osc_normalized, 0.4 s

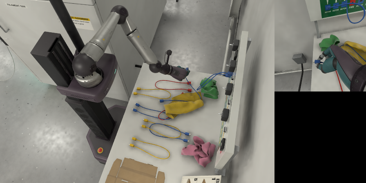R 508 322 61, 26 66 -71, 93 -37 0, 0, tips 15 35 124, 18 56 126, 7 44 63, -10 42 57, -21 40 52. Base. Camera 635 -531 1276, -27 45 -85, 94 30 -14

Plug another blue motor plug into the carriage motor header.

[-0.004, -0.025, 0.022, 0.000, 0.038, -0.035, 1.00, 0.000, 0.000, 0.000, 0.000, 0.000, 0.000, 0.000, 0.007, 0.002, 0.002, 0.011, -0.003, -0.002, 0.006, -0.006, 0.000, 0.000, 0.000]
